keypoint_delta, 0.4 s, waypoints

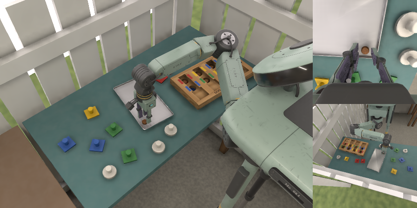R -47 952 702, 0 100 1, 58 1 -81, 32. Base. Camera 996, 0 78 63, 100 0 0

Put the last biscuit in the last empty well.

R499515500501499499501499499 B500500500
